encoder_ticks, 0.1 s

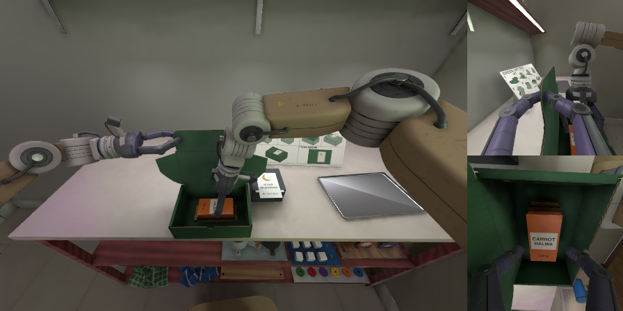R joints 107 1 -104 85 -61 15 4, 401 14 894, 3 26 -96, -100 9 -1, 70, tips 0 -44 146, 0 43 147. L joints 62 44 -49 85 -38 41 146, 492 114 1074, 13 -99 0, -99 -13 -4, 0, tips 0 5 146, 0 -9 146. Torso joints 444. Base. Head -6 40. Camera 112 -7 1322, 76 -8 -65, -11 -99 0
3260,2056,862,3017,1353,2213,2090,70,0,-44,146,0,43,147,2751,2551,1486,3021,1611,2520,3714,0,0,5,146,0,-9,146,444,0,0,2048,1979,2502

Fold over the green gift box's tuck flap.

3292,2162,911,3141,1332,2205,2141,70,0,-44,146,0,43,147,2746,2568,1471,3043,1642,2520,3604,0,0,-7,139,0,8,137,444,0,0,2048,1979,2502
